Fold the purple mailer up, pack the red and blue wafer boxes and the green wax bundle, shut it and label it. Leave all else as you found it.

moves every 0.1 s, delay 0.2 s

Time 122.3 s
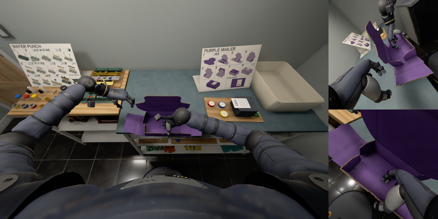C557 R500659315484590460484538591063t515507624i524586625m506585624r491540566l479539559e589609284 L439638344512599502402513484050t515486624i523420626m506420625r490460566l479461560e378590274 E500557

L493517467501501485500
Rm500526500 L498518466501501485500
L502520466501501485500
L505524467502500485500e501510471
L508526472503499486500e505513475
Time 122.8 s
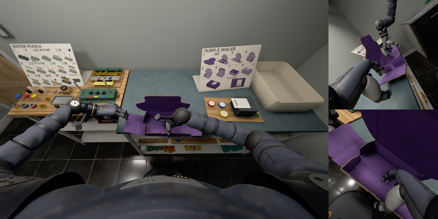C557 R500659315484590460484538591063t515507624i524586625m506585624r491540566l479539559e589609284 L435646326540592506409540486050t515486624i523420626m506420625r490460566l479461560e371591253 E500557

Rm501526500 L512517484502499491500
L516506497
L518500504
L517499505
Rt500503500 L514493503499501502500
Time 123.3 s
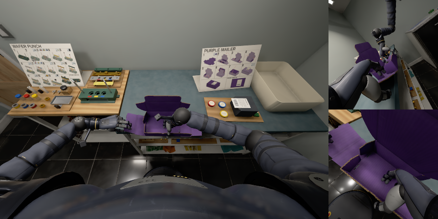C557 R501659315484590460484538591063t515507624i524586625m506585624r491540566l479539559e589609284 L442653316554584510418555487050t515486624i523420626m506420625r490460566l479461560e373597243 E500557

L511486502499500503500
L510483502499500504500
L511483502499500505500
L512484503499500505500
L513485503499500504500
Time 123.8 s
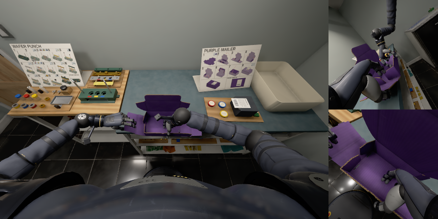C557 R500659315484590460484537591063t515508624i524586625m506585624r491540566l479539559e589609284 L449646316549587508414549486050t515486624i523420626m506420625r490460566l479461560e371594246 E500557

L514486503499500504500
Rm500525501 L513489502499500504500
L504497503499500501500
L493505503500500498500
Rt500502501 L480506504500499496500e496495492
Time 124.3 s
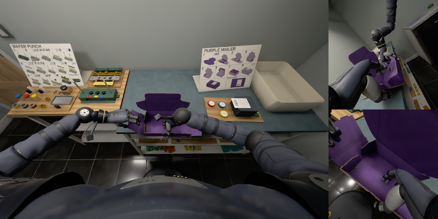C557 R500659315484590460484537591063t515508624i524586625m506585624r491540566l479539559e588609284 L455640316543590507411543486050t515486624i523420626m506420625r490460566l479461560e370591249 E500557

L471503505500498496500
L466502506501497496500
Rt499503500 L467504506501497496500
L468508506500496496500
L469512507500495496500
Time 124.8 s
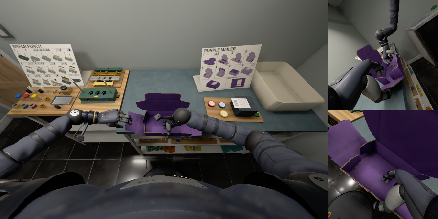C557 R500659315484590460484538591064t515506625i524586625m506585624r491540566l479539559e589609284 L440641318549587510415550483050t515486624i523420626m506420625r490460566l479461560e368588244 E500557

L474517507500495496500
L480522507501496497500
L487528507501496497500
Rt500503499 L493530506500497497500e511518502
L498520505
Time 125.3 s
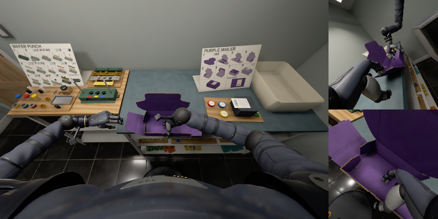C557 R501659315484590460484538591064t515507625i524586625m506585624r491540566l479539559e589609284 L429649320554583516420556478050t515486624i523420626m506420625r490460566l479461560e369591241 E500557

hold
L500501502
Rm500526500
Rt499502501 L501502502
L512503502500501501500
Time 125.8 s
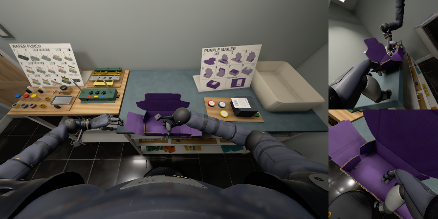C557 R500659315484590460484537591062t515508624i524586625m506585624r491540566l479539559e589609284 L428655321555582517422557476050t515486624i523420626m506420625r490460566l479461560e372596241 E500557

L523503502500502501500
L527495503499504502500
Rt500503500 L526486505499506502500
L524481507499507503500
L524480507499507503500
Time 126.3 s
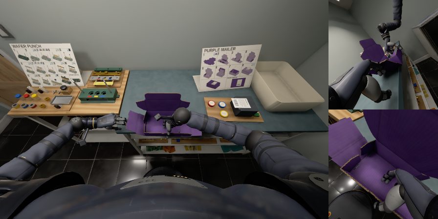C557 R500659315484590460484537591064t515507624i524586625m506585624r491540566l479539559e589609284 L437654321554583514419556479050t515486624i523420626m506421625r490460566l479461560e374598243 E500557

L526481507499507504500
L528483506499507505500e501495520
L529485506499506505500e502496522
L529488506499506505500
L526493505499506505500
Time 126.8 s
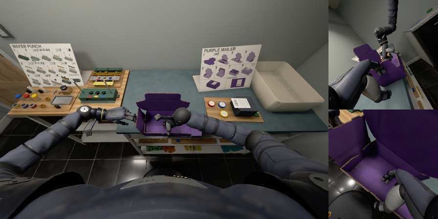C557 R500659315484590460484538591063t515507624i524586625m506585624r491540566l479539559e589609284 L452643323548588505413548491050t515486624i523420626m506421625r490460566l479461560e374595254 E500557

L522497505499506505500
L521501504500504505500m500499501
L521504504500502504500
L519508504500500505500
L517510504499500505500m500499500
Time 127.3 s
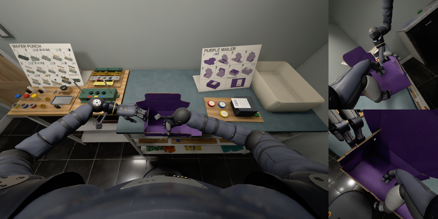C557 R500659315484590460484538591063t515507624i524586625m506585624r491540566l479539559e589609284 L463641324540592501408540498049t515486624i523422625m506421626r490460566l479461560e377597262 E500557

L511508504500500503500i501497500
L504504503500500501500
Li501496500
hold
Li500497500
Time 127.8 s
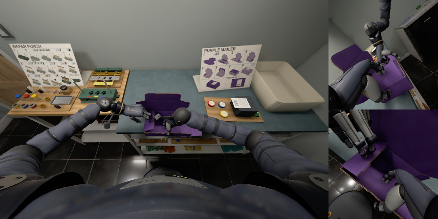C557 R500659315484590460484538591063t515507624i524586625m506585624r491540566l479539559e589609284 L469644325535594501406535498049t515486624i524422625m506421626r490460566l479461560e381599266 E500557

L500504502500500498500t500498500i499500500m500501499
L500509501500500494500t501489499i499505500m500506499r500500498l500500498
L502513501500499491500t502477496i499512499m500511497r500500497l501500497
L505514501500500493500t503467491i499518497m500516496r500500497
L507512502500500499500t499506501i501501500m500499501r500500502l500500501
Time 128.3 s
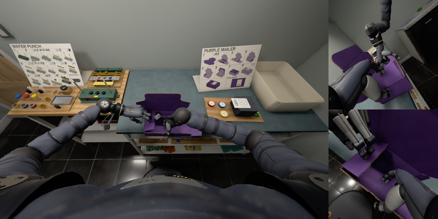C557 R500659315484590460484537591063t515507624i524586625m506585624r491540566l479539559e589609284 L469646324541591501409541498041t516479624i523422625m506424625r490460565l478461559e381601265 E500557

L509510502500500506500t498516503i501495501r500500502l500500502
L511511502501499513500t498520504i501491502r500500502
Rm501525501 L509514501503498517500t498521504i501493502
Rm501524501 L507517501505499519500t498521504i500495501
L505521501506499519500t498522503i500496500
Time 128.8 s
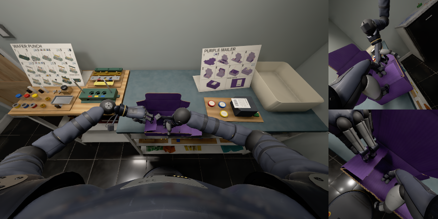C557 R501659316484590460484537591063t515508624i524586625m506586624r491540566l479539559e589609285 L472647325533594504406533497030t516471622i524426625m506426625r490460566l479461559e383602267 E500557

Rm501524501 L504515502505499516500t499505501i500498500
L500513502502499510500t500494499m500497502
Lt501491499i500501500
Rt500501501 Lt501493499i500501501m500497502
L497515503
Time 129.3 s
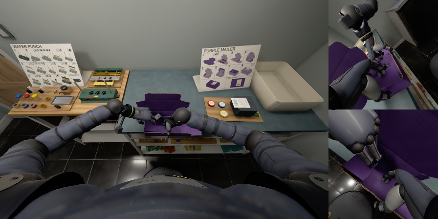C557 R501659316484591461484537592063t515508624i524586625m507586625r491540566l479539559e589609285 L473649325511599513401512498047t514486625i524423625m506426625r490460566l479461559e383600272 E500557

Rt500501500 L496514503499500502500t500507500i500491501m500487502
Rm500523501 L496512504497501497500t500515500i500483500m500478501
L495509505496501493500i500481500m500478500
L496503505495501490500t500507500i500487499m500485499
L497498504496501489500i500494499m500493498
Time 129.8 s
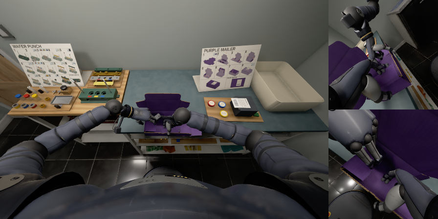C557 R500659315484590460484537591064t515506624i524586625m506585625r491540566l479539559e589609284 L473651324519598509402519498072t515495625i524408626m506407626r490460566l479461559e383600269 E500557

Rt499503500 L497497503497501488500i500499500m500505500
Rm500525500 L498497503497501488500i500502500m500509500
Rt499503500m500525500 L498498504497501489500i500504500
L498498503497501488500t500499500i500506500m500504500
Rm500526500 L498498502498501486500i500505500
